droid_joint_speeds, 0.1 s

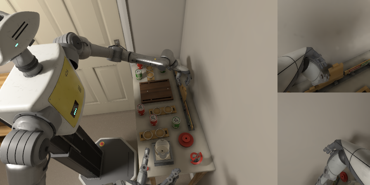R joints -13 35 20 136 -119 49 -83, 476 -256 1266, 54 84 1, 78 -50 -39, 104, tips 9 -10 133, 25 112 135, 7 113 135, -11 113 131. L joints 19 41 -25 89 44 -49 33, 675 343 944, 2 -34 -94, -100 -5 0, 25, tips 15 -30 134, 25 -71 136, 6 -72 135, -11 -72 131. Torso joints 925. Base. Camera 464 -420 1894, -8 60 -80, 99 0 -11

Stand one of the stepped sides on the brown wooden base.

[0.00, 0.00, 0.00, 0.00, 0.00, 0.00, 0.00, 0.00, 0.000, 0.000, 0.000, 0.000, 0.000, 0.000, 0.000, 0.000, 0.000, 0.000, 0.000, 0.000, 0.01, -0.08, -0.04, -0.16, -0.02, 0.11, -0.08, 0.77, -0.003, 0.051, 0.013, 0.000, -0.022, 0.004, 0.000, 0.000, 0.000, 0.000, 0.000, 0.000, 0.000, 0.000, 0.000, 0.00]
